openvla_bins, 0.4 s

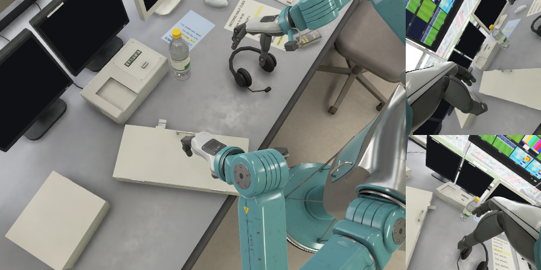R 133 -231 790, -14 49 86, -79 -58 20, 79, tips 15 4 127, 21 96 127, 4 101 126. L 3 61 641, -13 44 89, 67 70 -25, 60, tips 15 -9 124, 21 -84 126, 4 -84 125. Camera 1740, -1 -36 -93

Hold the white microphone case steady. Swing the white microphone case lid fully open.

135 165 187 99 107 150 253 128 126 127 128 130 127 128 128 128 113 94 192 108 120 182 117 128 127 128 128 131 128 128 131 128
